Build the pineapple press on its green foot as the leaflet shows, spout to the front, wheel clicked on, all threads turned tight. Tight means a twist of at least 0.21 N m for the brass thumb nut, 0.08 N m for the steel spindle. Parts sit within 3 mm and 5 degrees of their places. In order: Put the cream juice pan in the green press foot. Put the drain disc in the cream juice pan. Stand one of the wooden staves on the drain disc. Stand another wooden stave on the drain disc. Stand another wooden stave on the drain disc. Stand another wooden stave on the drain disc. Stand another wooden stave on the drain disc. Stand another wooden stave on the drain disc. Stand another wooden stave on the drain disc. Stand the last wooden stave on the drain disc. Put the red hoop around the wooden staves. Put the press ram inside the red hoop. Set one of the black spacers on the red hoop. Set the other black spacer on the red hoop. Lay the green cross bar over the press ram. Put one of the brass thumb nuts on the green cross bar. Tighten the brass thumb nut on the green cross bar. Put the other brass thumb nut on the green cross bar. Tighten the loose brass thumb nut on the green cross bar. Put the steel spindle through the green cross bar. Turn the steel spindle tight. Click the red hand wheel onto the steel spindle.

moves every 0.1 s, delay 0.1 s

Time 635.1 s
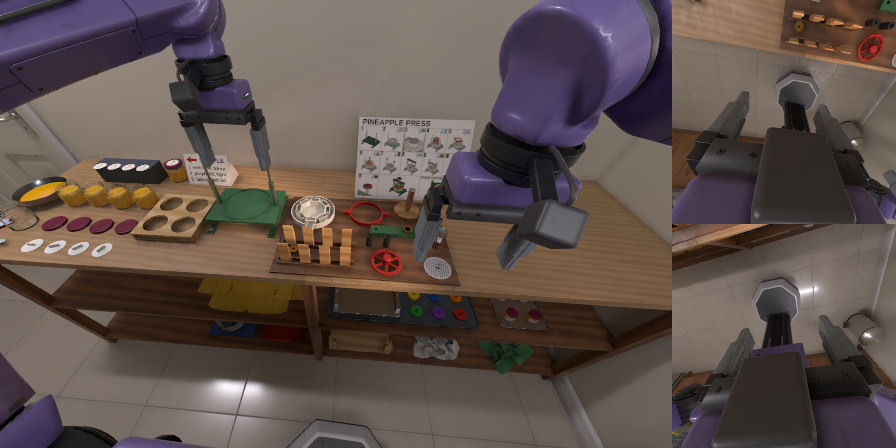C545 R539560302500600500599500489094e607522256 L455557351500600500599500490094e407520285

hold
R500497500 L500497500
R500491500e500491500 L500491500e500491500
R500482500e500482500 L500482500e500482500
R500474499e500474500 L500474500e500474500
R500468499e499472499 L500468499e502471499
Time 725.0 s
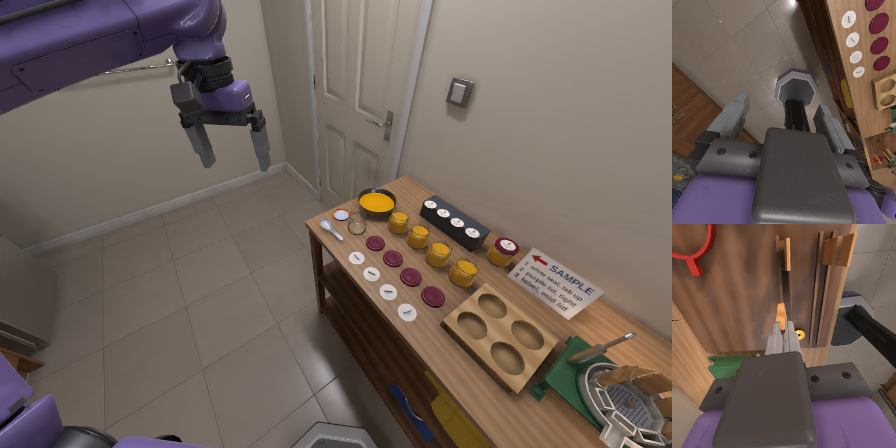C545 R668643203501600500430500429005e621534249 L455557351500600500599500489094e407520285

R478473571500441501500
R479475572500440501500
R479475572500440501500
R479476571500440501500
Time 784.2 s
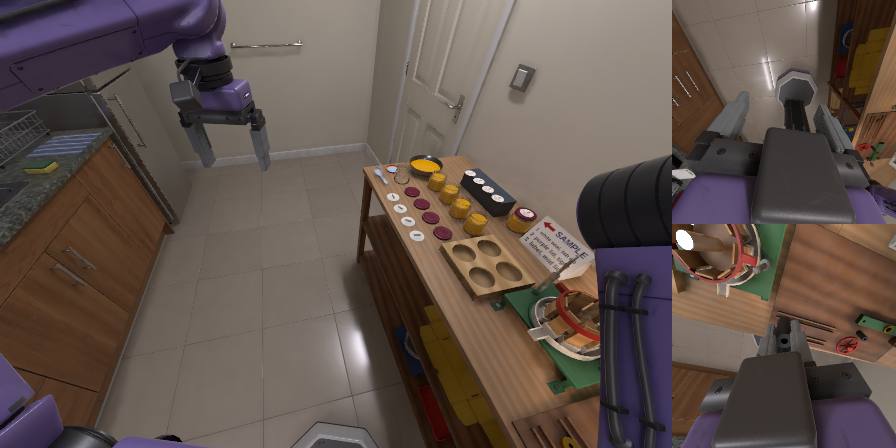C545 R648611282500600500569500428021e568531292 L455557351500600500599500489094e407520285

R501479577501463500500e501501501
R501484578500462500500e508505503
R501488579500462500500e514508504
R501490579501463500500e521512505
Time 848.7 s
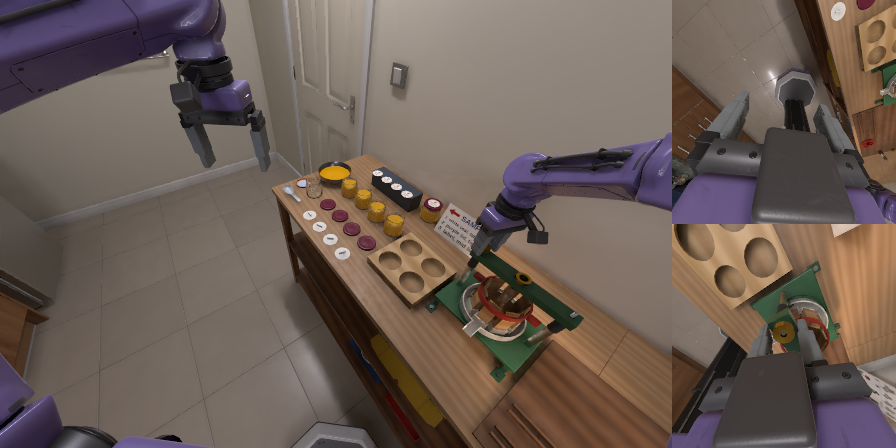C545 R594620353500600500594500534038e582523282 L455557351500600500599500489094e407520285

R501500501500426501500
R501500501500426500500
R500500501500426500500
R499500501500426500500
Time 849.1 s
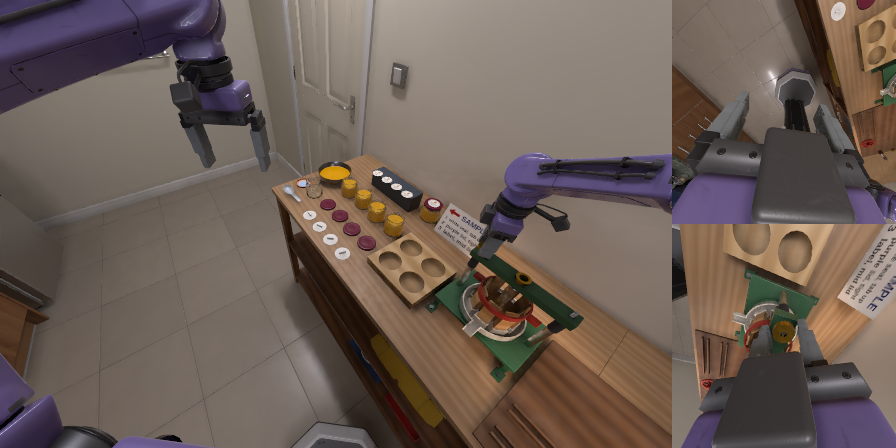C545 R594620354500600500532500595038e593526279 L455557351500600500599500489094e407520285

R499499501500426500500
R499500501500426500500
R499500501500426500500
R499500500500426501500
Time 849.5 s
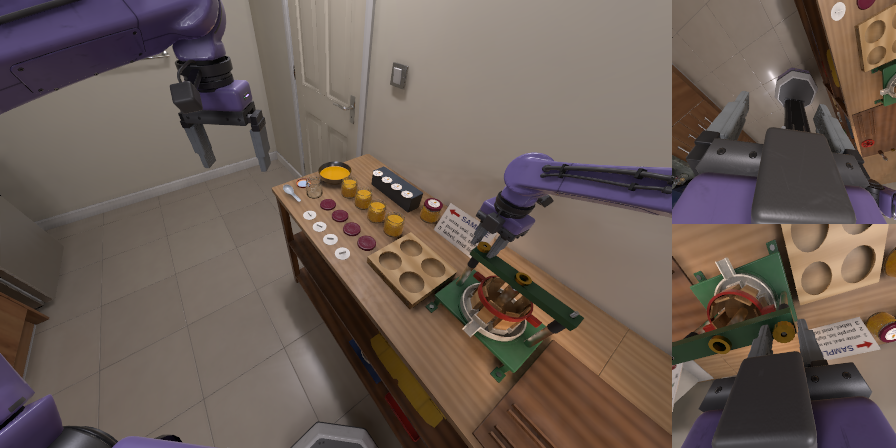C545 R594619354500600500445501584038e602532277 L455557351500600500599500489094e407520285

R499500498500430501500
R500500498500451501500
R500500499500475500500
hold
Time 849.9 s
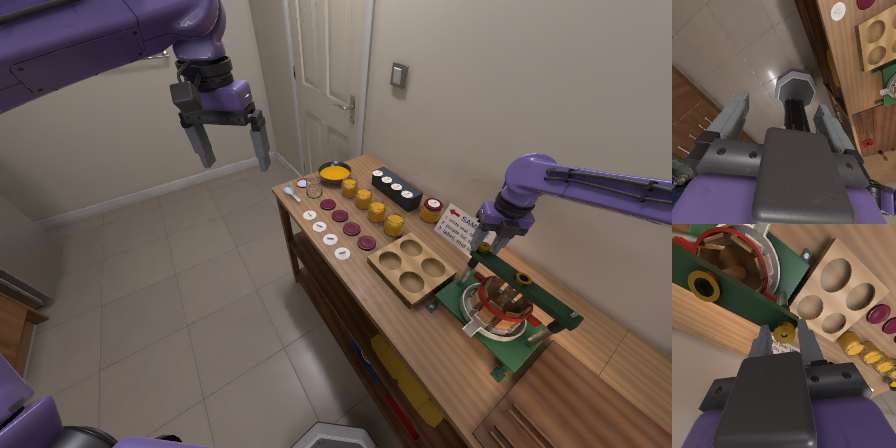C545 R594619354500600499402500517038e608538276 L455557351500600500599500489094e407520284

R499500500
hold
R499500500500505500488
R500500499500525500500
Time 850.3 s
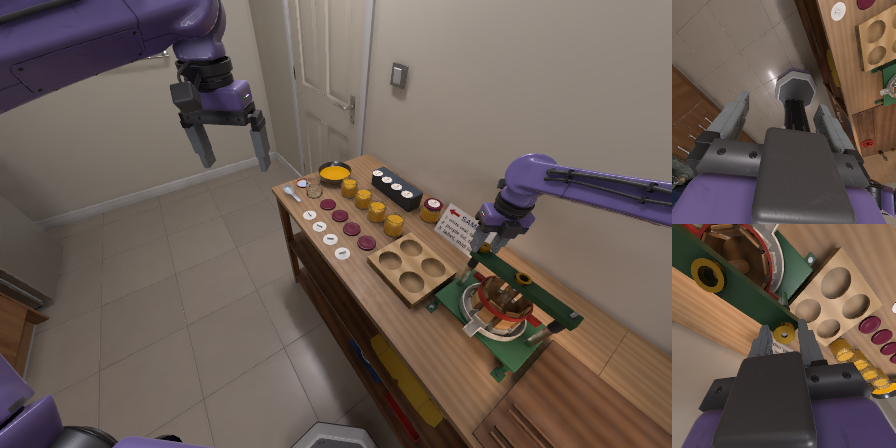C545 R594620354500600499401500511038e609538276 L455557351500600500599500489094e407520284

R500500499500549500500
R500500499500566500500
R500500500500573500496
R500500500500574499500
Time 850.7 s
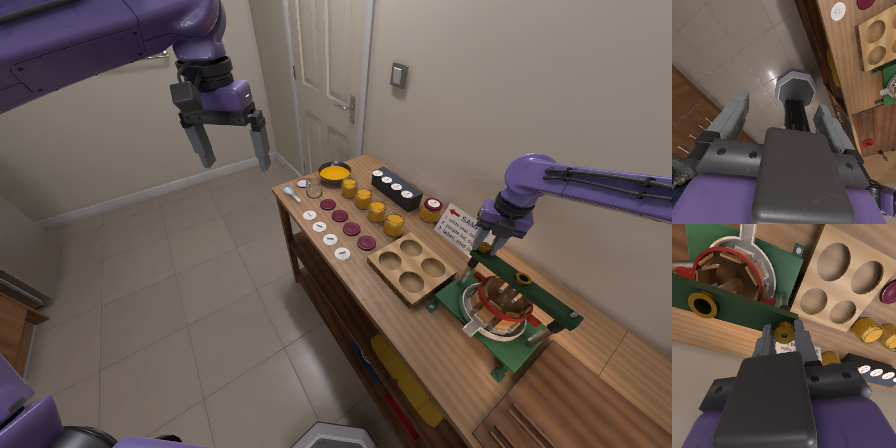C545 R594620354500600500422500563029e603533277 L455557351500600500599500489094e407520285

R500500500500575499500
R500500500500574499500e474485506
R500500500499574499500
R500500500499574500500
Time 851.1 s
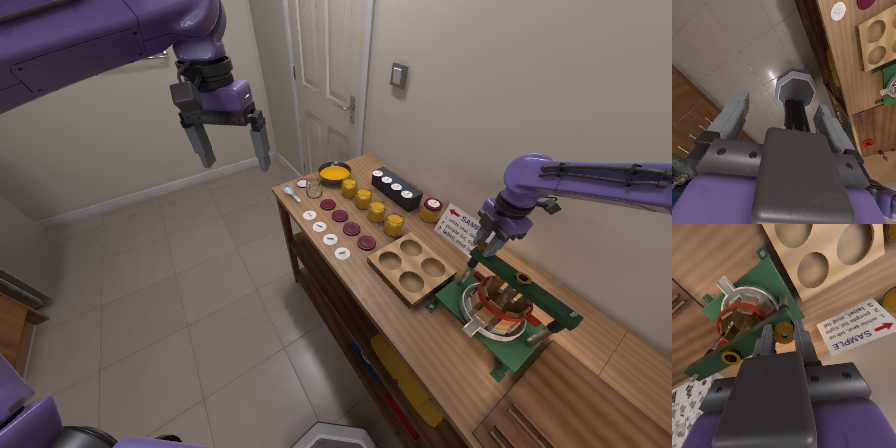C545 R594620354500600500490500599029e596528278 L455557351500600500599500489094e407520285

R500500500500575500500
R500500500500575499500
R500500500500574499500
R500500500499574499500
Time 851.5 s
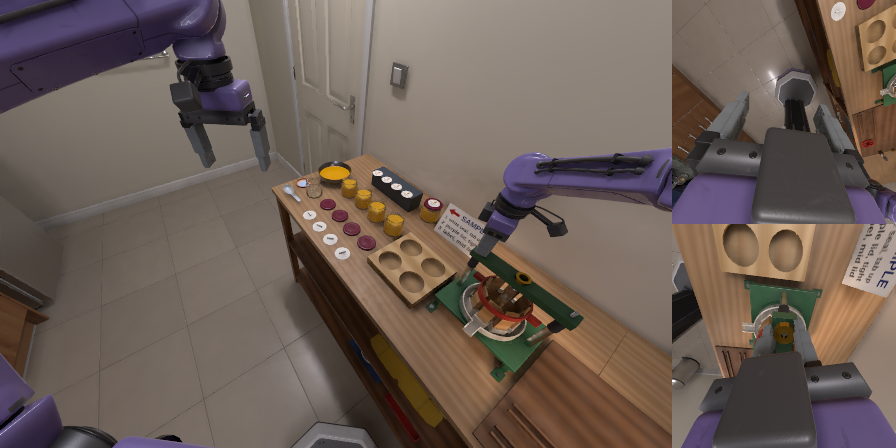C545 R594620354500600500579500561029e583523281 L455557351500600500599500489094e407520285

R500500500500574500500
R500500500500574499500
R500500500500574499500
R500500500500574499500
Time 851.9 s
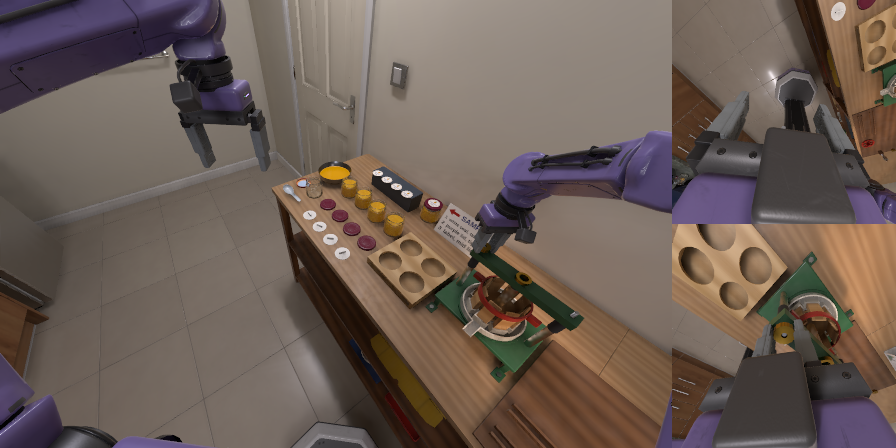C545 R594620354500600500597500477029e573523284 L455557351500600500599500489094e407520285

R500500500500574499500
R500500500500574499500
R500500500500574499500
R500500500500574499500
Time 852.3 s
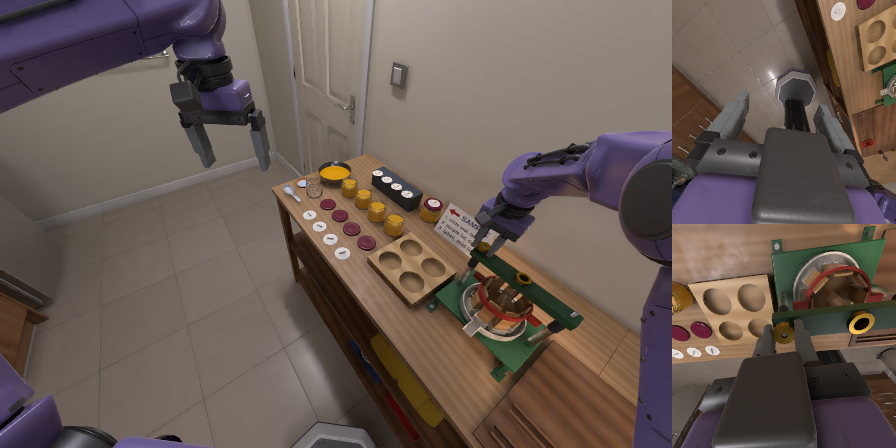C545 R594620354500600500552500415029e566524286 L455557351500600500599500489094e407520285

R500500500500574499500
R500500500500574500500
R500500500500566500500
R500500500500525500500
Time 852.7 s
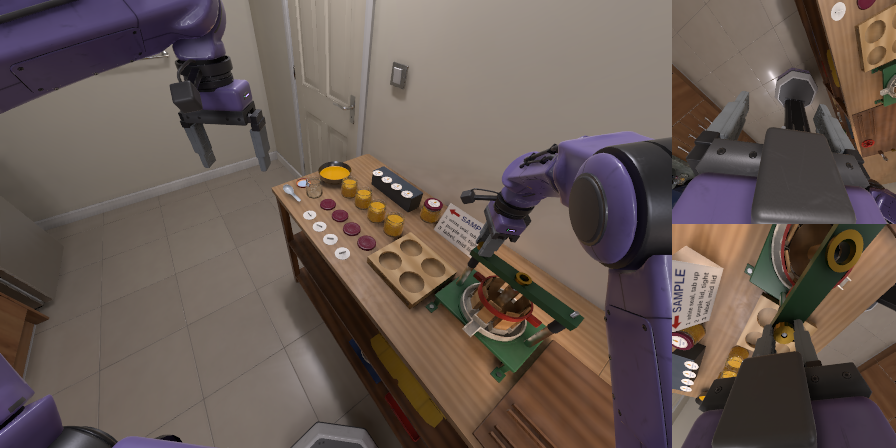C545 R594620354500600500466500406029e558526288 L455557351500600500599500489094e407520284

R500500500500477500510
R500500500500441500509
R500500500500428500500e517493495
R501500500500426500500
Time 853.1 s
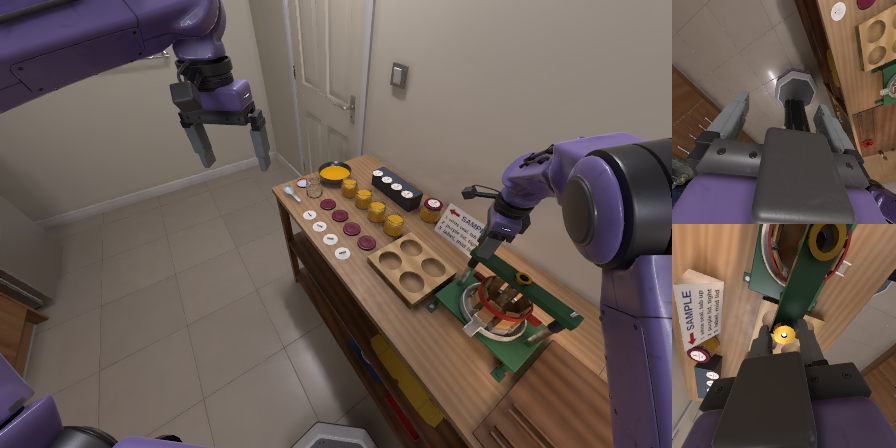C545 R594620354500600500478500402038e561525288 L455557351500600500599500489094e407520285

R500500499500426500500
R500499500500426500500
R500499500500425501500
R500500500500425501500
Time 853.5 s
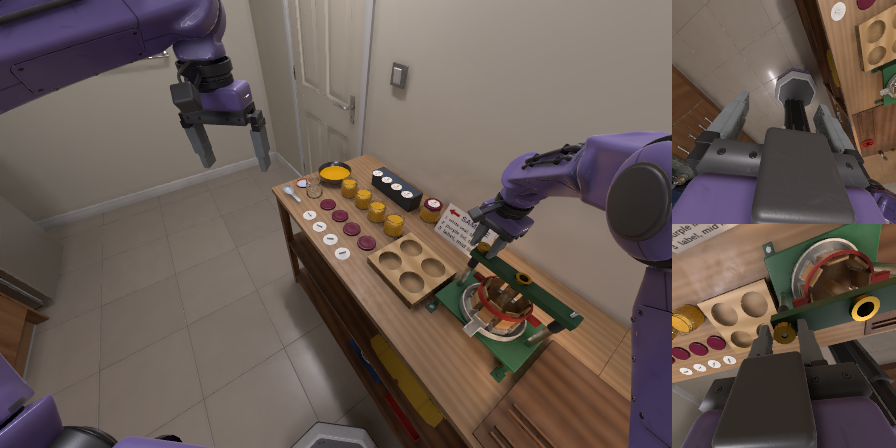C545 R594620354500600500554499416038e566524286 L455557351500600500599500489094e407520285

R501500500500426501500
R500500500500426500500
R500499500500426500500
R500499499500426500500
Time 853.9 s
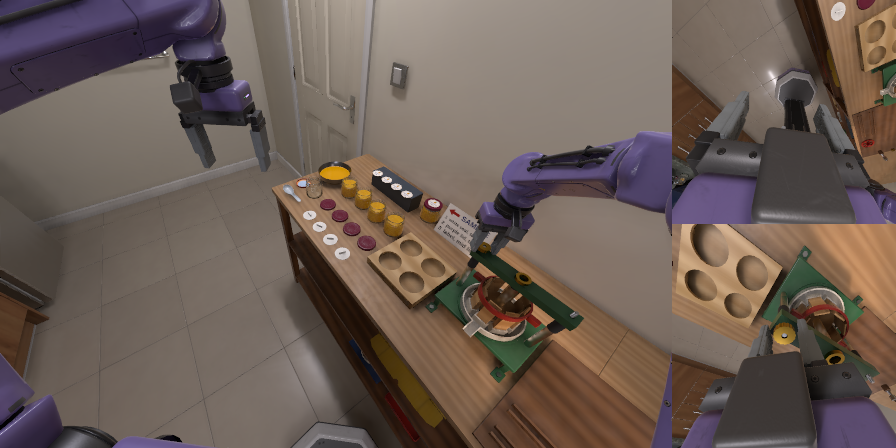C545 R594620354500600500599500490038e576523283 L455557351500600500599500489094e407520285

R500500499500426500500
R500500500500426500500
R500500500500426501500
R500500500500426501500
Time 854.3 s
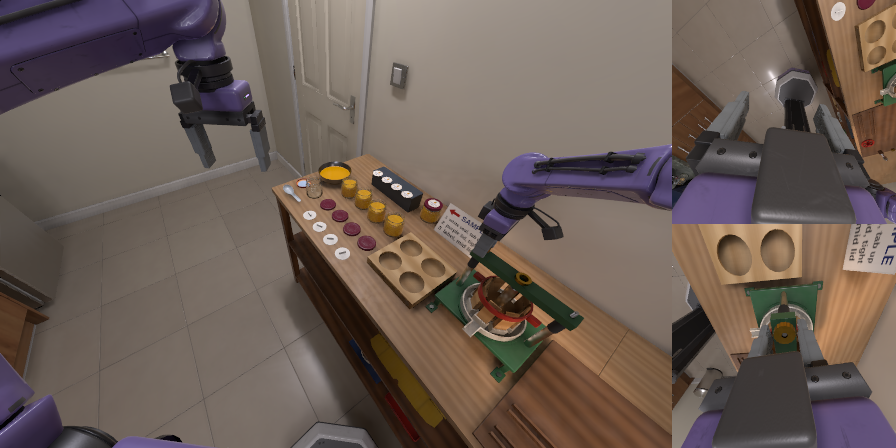C545 R594620354500600500570500572038e587524281 L455557351500600500599500489094e407520285

R500500500500426500500
R500500500500426500500
R500499500500426500500
R500500500500426501500
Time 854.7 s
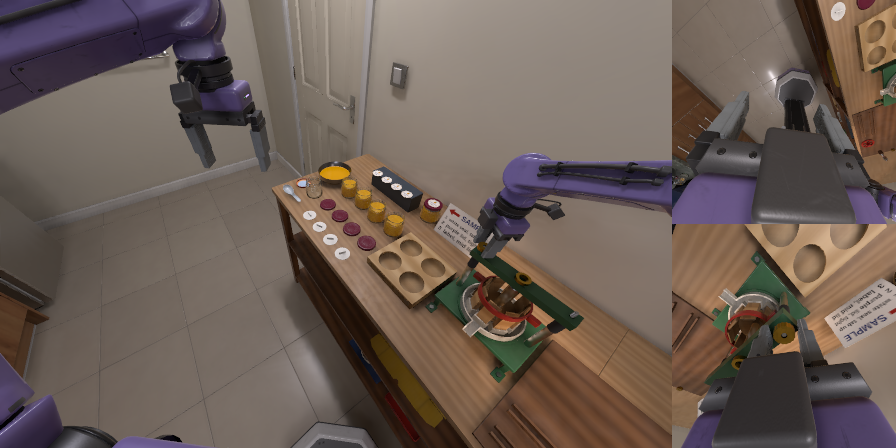C545 R594620354500600499476501597038e599530278 L455557351500600500599500489094e407520285

R500500500500426501500
R500500500500426501500
R500500500500430500500
R500500500501451500500
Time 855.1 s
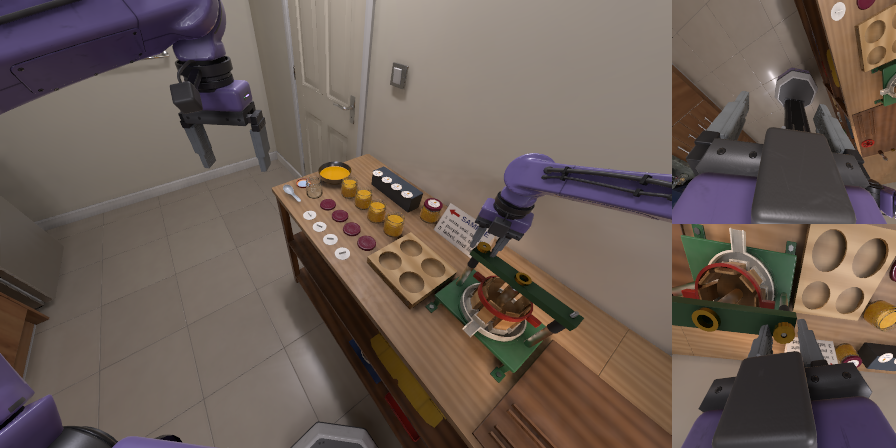C545 R594620354500600499409500542038e607536276 L455557351500600500599500489094e407520285

R500500500501475500500
hold
hold
hold
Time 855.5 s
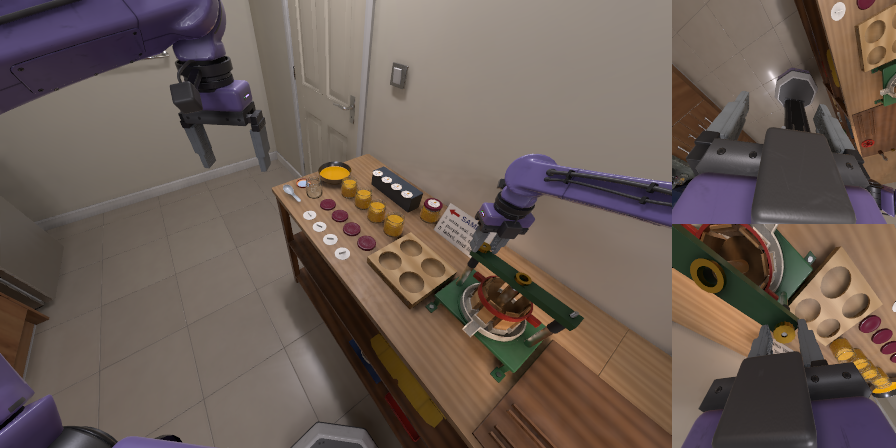C545 R594620354500600500401500511038e609538276 L455557351500600500599500489094e407520285

R500500500500525500488
R500500499500550500500
R500499499500569500500
R500499499500574500500
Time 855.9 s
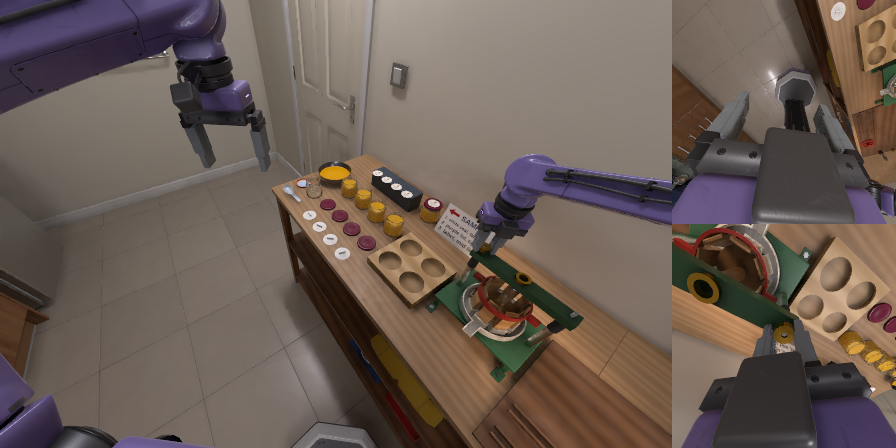C545 R594620354500600500406500534029e607536276 L455557351500600500599500489094e407520285

R500499500499574500500
R500499500499574500496
R500499500500574499500
R500499500500575499500e472486506
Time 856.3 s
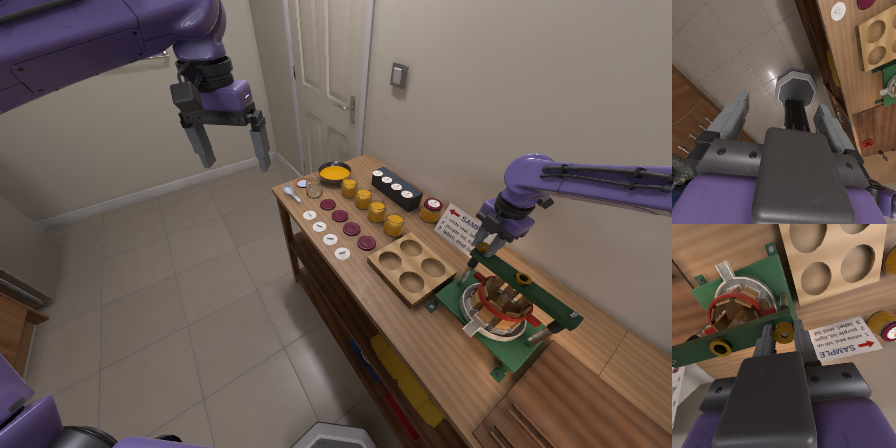C545 R594620354499600500478500598029e596528278 L455557351500600500599500489094e407520285

R500499500499575499500
R500499500499574499500
R500499500499574499500
R500499500500574499500
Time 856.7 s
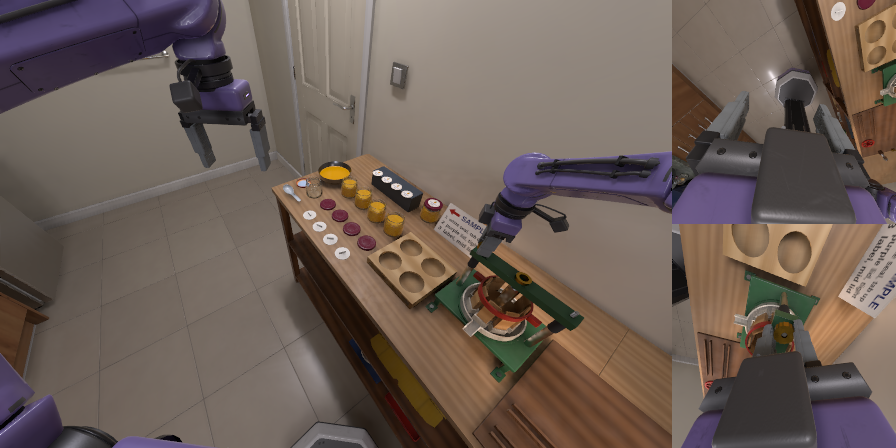C545 R594620354500600500563500577029e586524281 L455557351500600500599500489094e407520285

R500499500500574499500
R500499500500574499500
R500499500500574499500
R500499500500574499500
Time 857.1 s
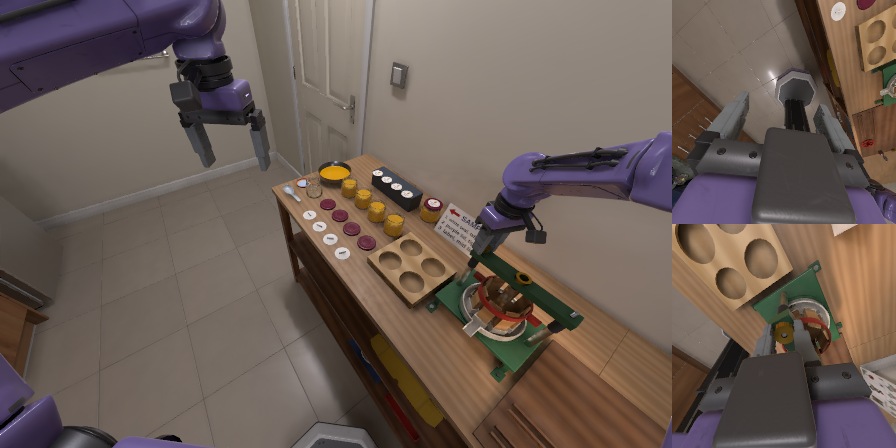C545 R594620353500600499599500510029e578523283 L455557351500600500599500489094e407520284

R500499500500574499500
R500499500500574499500
R500499500500574499500
R500499500500574499500
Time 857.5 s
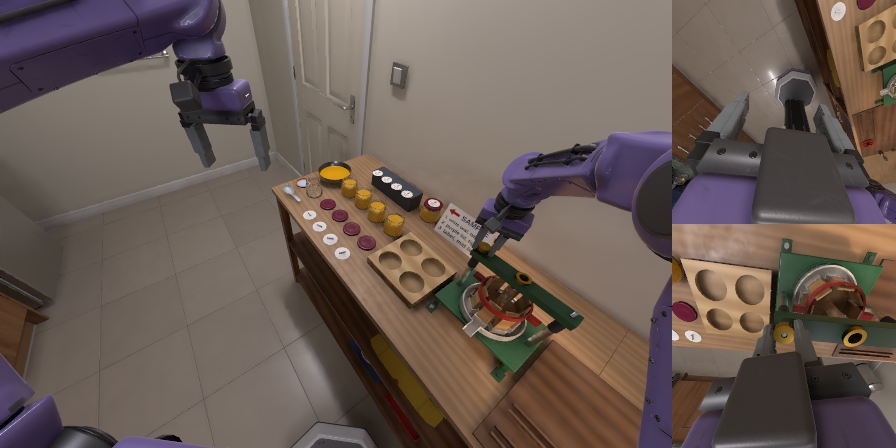C545 R594620354500600500570500429029e568523285 L455557351500600500599500489094e407520284

R500499500500574499500
R500499500500574499500
R500500500500575499500
R500499500500566499500
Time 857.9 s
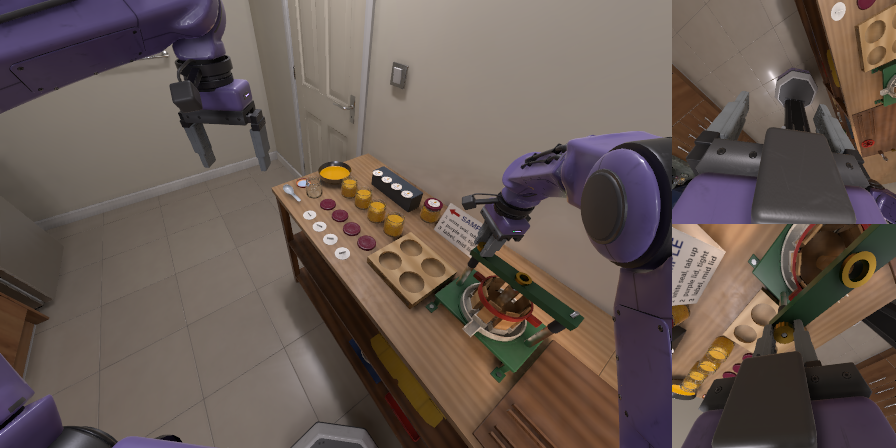C545 R594620354500600500488500401029e560525288 L455557351500600500599500489094e407520284

R500499500500525500500
R500499500500477500510
R500499500500441500509
R500500499500428500500e517493495
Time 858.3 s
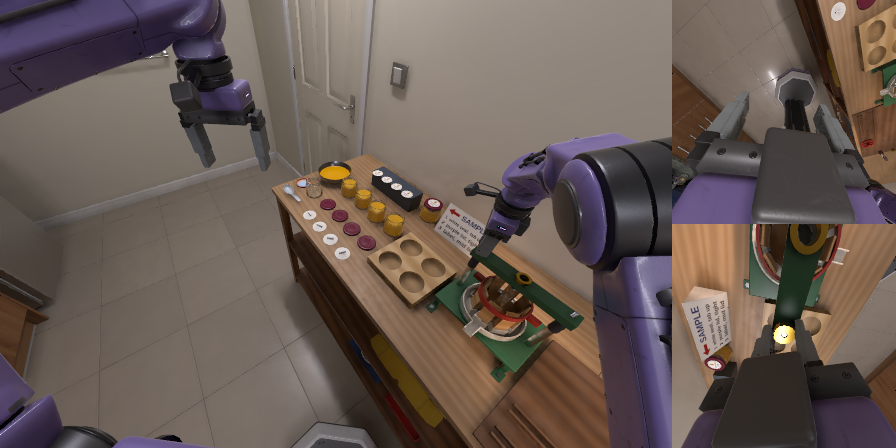C545 R594620354500600500449500414039e557526289 L455557351500600500599500489094e407520284

R501501499500425500500
R500501499500426500500
R500500500500426500500
R500499500500426500500
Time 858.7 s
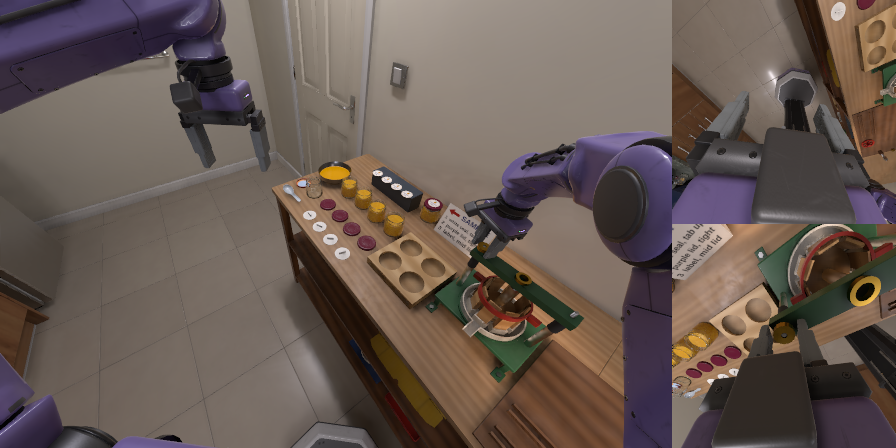C545 R594620354500600500544500410038e566524286 L455557351500600500599500489094e407520284

R500499500499425500500
R500499500500425500500
R500500500500426500500
R500500500500426501500
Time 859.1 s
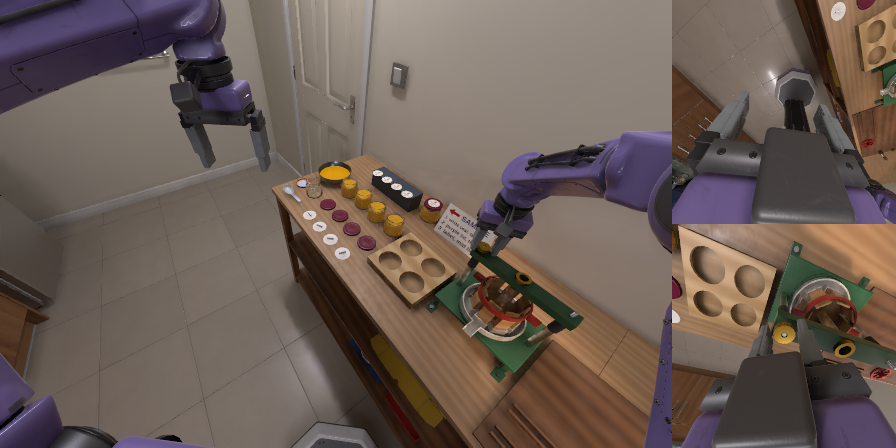C545 R594620354500600500598500479038e576523283 L455557351500600500599500489094e407520285

R500500500499426500500
R500500500500426500500
R500500500500426500500
R500500499500426501500
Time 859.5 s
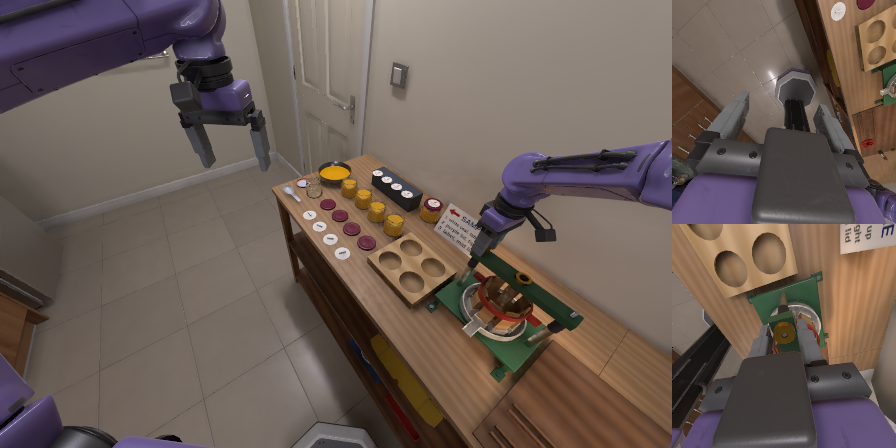C545 R594620354500600500584500554038e584524281 L455557351500600500599500489094e407520285

R500500500500426500500
R500500500500426500500
R500500500500426500500
R500500500500426500500
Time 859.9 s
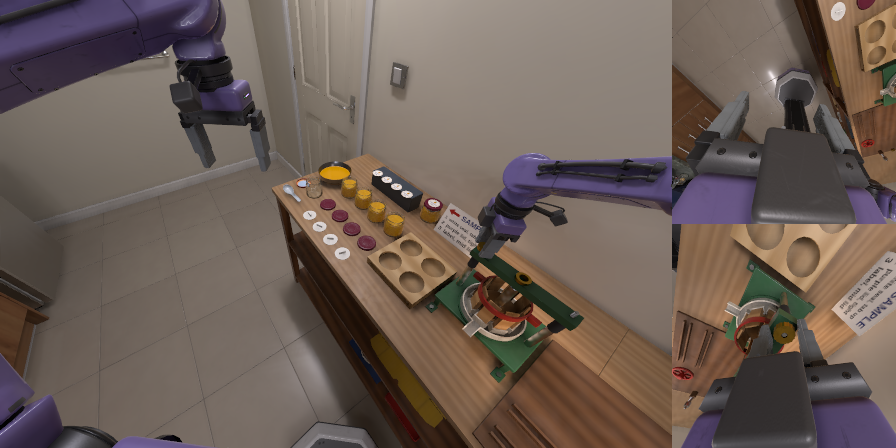C545 R594620354500600500498500600038e597528278 L455557351500600500599500489094e407520285

R500500500500426500500
R500500500500426501500
R500500500500426501500
R500500500500430501500
